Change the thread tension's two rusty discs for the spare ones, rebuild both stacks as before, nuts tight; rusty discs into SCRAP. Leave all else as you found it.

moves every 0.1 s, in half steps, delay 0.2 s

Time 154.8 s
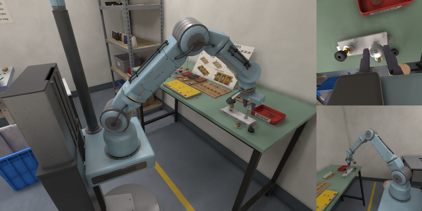C531 R607617428529594519554500416030e526528393

hold
hold
R500512500
R500526500
R500538500
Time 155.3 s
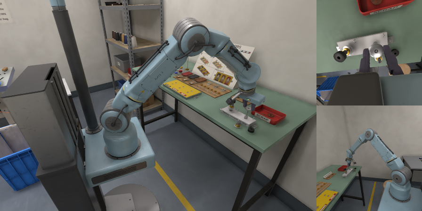C531 R607617428529594519554500416030e527528393

R500540500
R500536500
R500526500500502500510
R498514501498502501508
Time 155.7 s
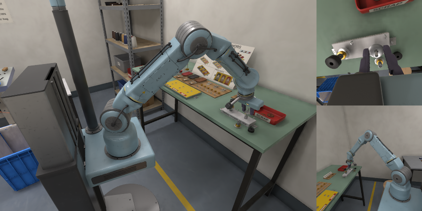C531 R607623428529594519554500416030e529531394

hold
R500500500500500500500
hold
hold
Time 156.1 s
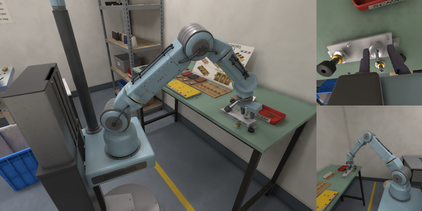C531 R607628428529594518554500416039e531532395

hold
R499488503
R499474503
R499464503
R497464499498500501503
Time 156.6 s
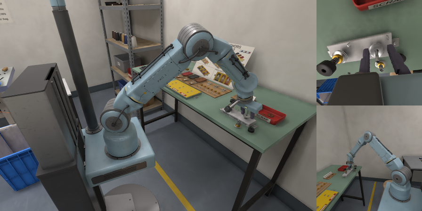C531 R607627428529594518554500416039e530532394

R480478486493500511500
R461496473486500522500
R447512461484500527500
R442524461484500527500
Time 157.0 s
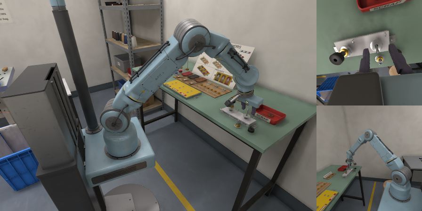C531 R605620428526595516554500416042e527529395

R455530469484500527500
R476530485483498525500
R490520495489500517500
hold
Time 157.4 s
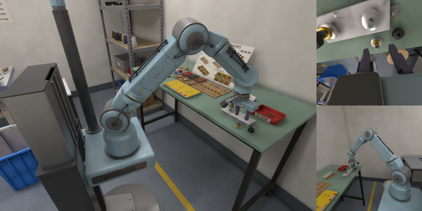C531 R595624420510599506553500415042e527528396

R499500498
hold
hold
hold
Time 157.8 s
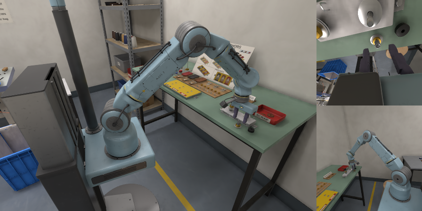C531 R593627419500600500553500415042e529530398

R500520500
R499540498
R501548497500498500500
R500538500500498500495
